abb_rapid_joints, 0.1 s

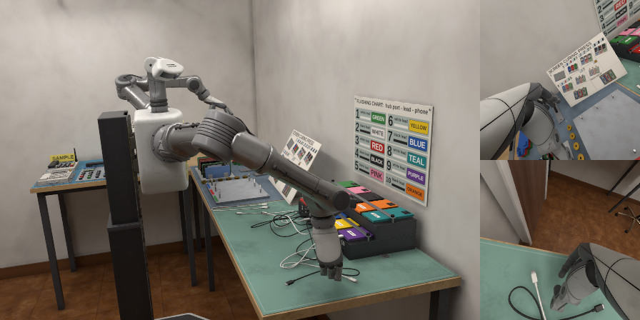R joints 65 101 -99 93 -85 52 -60, 473 -578 48, 30 43 -85, -28 -81 -51, 7, tips 17 34 122, 18 68 124, 7 47 80, -11 44 71. L joints 77 138 -72 129 -70 52 -169, 356 447 333, 0 0 -100, -100 0 0, 104, tips 9 10 133, 25 -112 135, 6 -113 135, -11 -113 131. Torso joints 711. Base. Camera -4 -1508 633, 22 95 -24, 97 -24 -5
T_ROB_R: MoveAbsJ [65.4,100.5,-98.5,93.2,-85.3,52.0,-60.1], vmax, fine, tool0;
T_ROB_R: g_MoveTo 6.8;
T_ROB_R: Set_thumb [17.0,34.3,122.1];
T_ROB_R: Set_index [18.1,67.6,124.1];
T_ROB_R: Set_middle [7.1,47.0,80.1];
T_ROB_R: Set_ring [-10.7,43.5,71.2];
T_ROB_L: MoveAbsJ [77.3,138.5,-72.4,128.6,-70.2,52.1,-169.4], vmax, fine, tool0;
T_ROB_L: g_MoveTo 103.7;
T_ROB_L: Set_thumb [8.8,9.9,133.1];
T_ROB_L: Set_index [24.9,-112.4,134.8];
T_ROB_L: Set_middle [6.5,-112.6,135.3];
T_ROB_L: Set_ring [-11.4,-113.2,131.3];
Set_torso [710.5];
Set_base [0.0,0.0,0.0];

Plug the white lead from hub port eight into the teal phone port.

T_ROB_R: MoveAbsJ [69.7,97.1,-98.0,97.5,-100.7,64.2,-46.1], vmax, fine, tool0;
T_ROB_R: g_MoveTo 6.7;
T_ROB_R: Set_thumb [17.3,33.7,122.4];
T_ROB_R: Set_index [17.7,68.1,123.8];
T_ROB_R: Set_middle [7.0,47.1,79.9];
T_ROB_R: Set_ring [-10.7,43.7,71.0];
T_ROB_L: MoveAbsJ [77.4,138.5,-72.5,128.6,-70.1,52.1,-169.4], vmax, fine, tool0;
